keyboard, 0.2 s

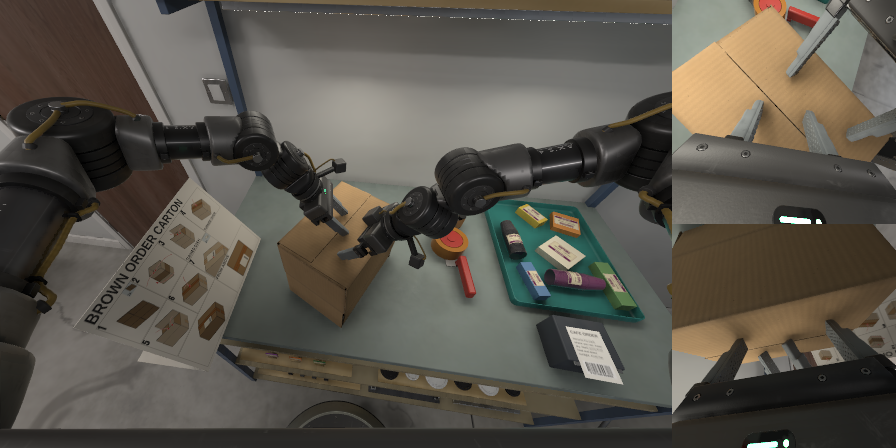R 51 485 374, -51 79 35, -57 0 -82, 110. L 17 484 427, 58 82 1, 1 1 -100, 56. Base. Head 0 49. Camera 1584, 0 76 65, 100 0 0

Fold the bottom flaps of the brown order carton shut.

-
